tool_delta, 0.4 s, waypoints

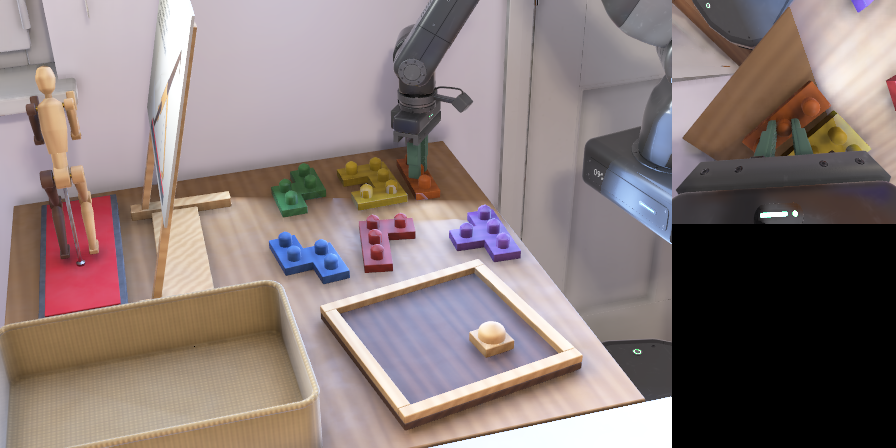R 110 835 1584, 0 100 -1, -44 -1 -90, 21. Camera 863, -2 51 86, 100 5 0

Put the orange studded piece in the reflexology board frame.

R505511455501499499479
